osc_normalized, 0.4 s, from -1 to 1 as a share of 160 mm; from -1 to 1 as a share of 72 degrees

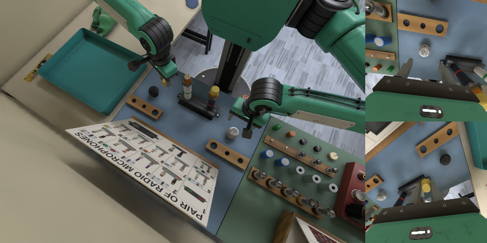R 478 -117 204, 1 -1 -100, -32 -95 1, 27. L 462 205 152, 2 -1 -100, 0 -100 1, 70. Base. Camera 735 149 745, -26 -21 -94, -54 84 -4

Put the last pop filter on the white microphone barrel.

[-0.229, 0.289, 0.174, 0.002, 0.003, 0.183, 0.53, 0.007, 0.036, -0.342, 0.003, 0.009, -0.001, -0.27, 0.000, 0.000, 0.000]
